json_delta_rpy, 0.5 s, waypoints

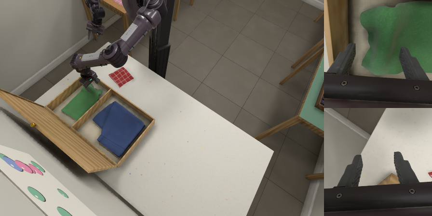R 357 -175 176, 41 0 -91, -80 49 -35, 50. L 501 138 77, -1 0 -100, 89 46 -1, 70. Base. Camera 477 921 1208, -27 -33 -90, -88 48 9

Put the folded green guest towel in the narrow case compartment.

{"right": {"position": {"x": -0.1, "y": 0.0, "z": -0.1}, "rotation": {"roll": -0.1, "pitch": 0.0, "yaw": 0.0}}, "left": {"position": {"x": -5.7, "y": 5.7, "z": 55.9}, "rotation": {"roll": 0.0, "pitch": 0.0, "yaw": -1.7}, "grip": 0.73}, "base": {"forward": -0.1, "left": -0.2, "turn_left": 0.0}}
